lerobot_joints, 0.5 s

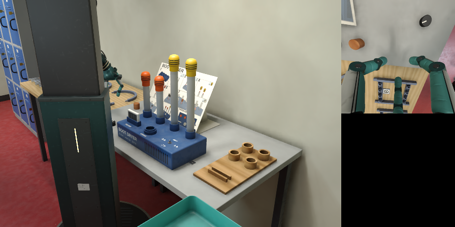R joints -9 1 107 -40 -98 -109, 399 -21 119, 0 0 -100, -32 95 0, 59, tips 0 -38 152, 33 19 152, -33 19 152. Torso joints 745. Base. Camera -1174 -359 676, 92 1 -39, 0 -100 -1
{"j1.pos": -8.9, "j2.pos": 1.3, "j3.pos": 107.3, "j4.pos": -39.9, "j5.pos": -98.3, "j6.pos": -109.3, "grip.pos": 40, "thumb_x.pos": 0.0, "thumb_y.pos": -37.7, "thumb_z.pos": 152.4, "index_x.pos": 32.7, "index_y.pos": 18.9, "index_z.pos": 152.4, "middle_x.pos": -33.0, "middle_y.pos": 19.1, "middle_z.pos": 152.3, "t1.pos": 744.9, "forward.pos": 0.0, "left.pos": 0.0, "turn_left.pos": 0.0}

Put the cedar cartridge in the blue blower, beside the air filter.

{"j1.pos": 9.4, "j2.pos": 8.9, "j3.pos": 90.0, "j4.pos": -30.8, "j5.pos": -72.4, "j6.pos": -128.7, "grip.pos": 40, "thumb_x.pos": 0.0, "thumb_y.pos": -37.6, "thumb_z.pos": 152.4, "index_x.pos": 32.5, "index_y.pos": 18.5, "index_z.pos": 152.3, "middle_x.pos": -32.7, "middle_y.pos": 19.0, "middle_z.pos": 152.2, "t1.pos": 744.9, "forward.pos": -0.1, "left.pos": 0.0, "turn_left.pos": 0.0}
